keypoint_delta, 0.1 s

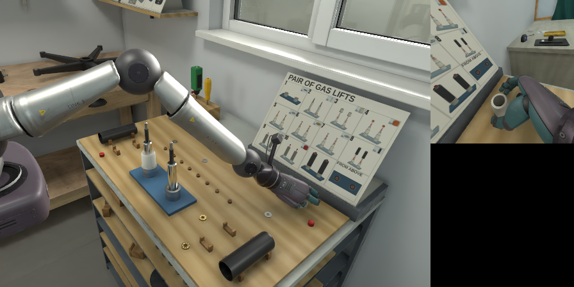R 290 574 678, 45 70 55, 77 1 -64, 60, tips 15 9 124, 24 84 126, 7 84 125, -10 40 66, -21 39 59. Base. Camera 629, 2 52 85, 100 -5 0

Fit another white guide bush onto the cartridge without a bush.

R500500500508501494492501507t500506500i500496500m500495500r500500500l500501499 B500500500
